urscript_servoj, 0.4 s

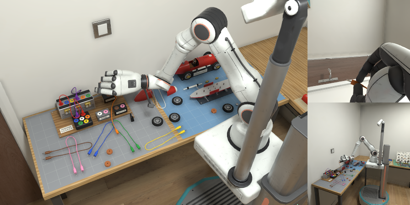R joints -21 36 121 -18 -99 -4, 590 416 254, 74 62 -27, -40 72 57, 0, tips 25 53 154, 26 78 157, 9 64 89, -15 61 79, -31 59 72. Torso joints 579. Base. Camera -434 764 1269, 58 -36 -73, -54 -84 -1
servoj([-0.3615, 0.6319, 2.1172, -0.3187, -1.7357, -0.0747])
rq_move(255)
set_thumb([0.025, 0.053, 0.154])
set_index([0.026, 0.078, 0.157])
set_middle([0.009, 0.064, 0.089])
set_ring([-0.015, 0.061, 0.079])
set_little([-0.031, 0.059, 0.072])
set_torso([0.579])
set_base([0.000, 0.000, 0.0000])

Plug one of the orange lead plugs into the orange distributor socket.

servoj([-0.6486, 0.6681, 2.0924, 0.2457, -1.4353, -0.6313])
rq_move(254)
set_thumb([0.026, 0.062, 0.150])
set_index([0.028, 0.069, 0.152])
set_ring([-0.014, 0.061, 0.079])
set_little([-0.030, 0.059, 0.072])
